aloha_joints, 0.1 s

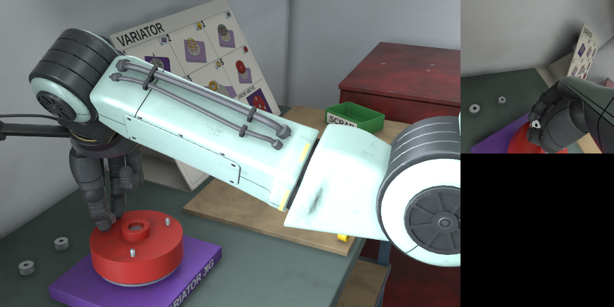R joints -10 23 84 -34 -91 63, 681 -9 894, 0 0 -100, 51 -86 0, 9, tips 20 43 148, 31 70 150, 7 72 149, -13 49 76. Torso joints 706. Camera 238 451 1278, 44 -79 -43, -88 -48 0
[-0.167, 0.396, 1.469, -0.600, -1.595, 1.102, 0.08, 0.020, 0.043, 0.148, 0.031, 0.070, 0.150, 0.007, 0.072, 0.149, -0.013, 0.049, 0.076, 0.706]

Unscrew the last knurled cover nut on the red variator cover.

[-0.113, 0.319, 1.584, -0.461, -1.446, 0.772, 0.00, 0.021, 0.059, 0.143, 0.029, 0.060, 0.147, 0.007, 0.064, 0.146, -0.014, 0.049, 0.074, 0.706]
